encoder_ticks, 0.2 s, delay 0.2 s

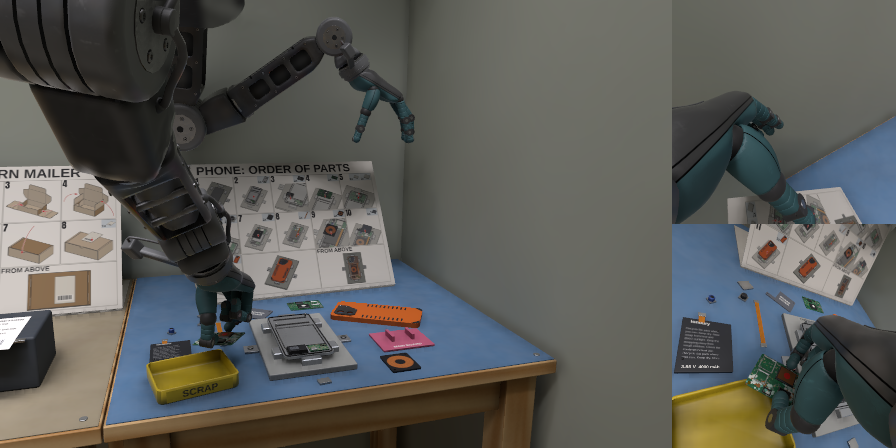R joints -28 43 -64 111 -35 -29 37, 38 -63 44, 0 0 -100, 55 84 0, 18, tips 17 24 107, 17 70 107, 7 45 63, -11 43 56. L joints -11 19 -8 139 6 -89 20, 402 220 328, 0 0 -100, -100 0 0, 96, tips 15 12 123, 21 -106 124, 4 -106 125, -13 -107 122. Torso joints 589. Base. Camera -23 -805 368, 30 93 -20, 95 -30 1
1725,2536,1317,3308,1650,1722,2471,18,17,24,107,17,70,107,7,45,63,-11,43,56,1920,2264,1955,3635,2120,1038,2271,96,15,12,123,21,-106,124,4,-106,125,-13,-107,122,589,0,0,2048

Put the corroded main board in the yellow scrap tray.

1540,2502,1457,3261,1357,1779,2726,3,18,38,101,19,57,102,7,45,63,-11,43,56,1920,2264,1955,3633,2118,1040,2271,96,15,12,123,21,-106,124,4,-106,125,-13,-107,122,590,0,0,2048
